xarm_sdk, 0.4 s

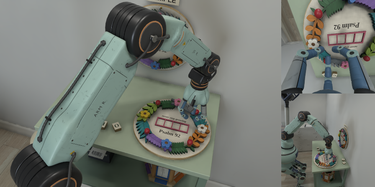R 451 -281 79, 0 -1 -100, 58 81 -1, 25, tips 0 -21 147, 18 10 147, -18 10 147. Base. Camera -281 -272 812, 72 19 -67, 29 -96 4
arm.set_servo_cartesian([450.9, -280.9, 79.1, -179.4, 0.1, 144.4])
arm.set_gripper_position(151)
arm.move_thumb(0.0, -20.6, 146.9)
arm.move_index(18.0, 9.9, 146.8)
arm.move_middle(-18.0, 10.3, 146.8)
base.move(0.0, 0.0, 0.0)

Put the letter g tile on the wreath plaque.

arm.set_servo_cartesian([562.1, -262.3, 67.3, -180.1, 0.3, 138.9])
arm.set_gripper_position(155)
arm.move_thumb(0.0, -20.2, 146.8)
arm.move_index(18.3, 9.9, 146.9)
arm.move_middle(-18.4, 10.5, 146.8)
base.move(-0.2, 0.1, 0.0)
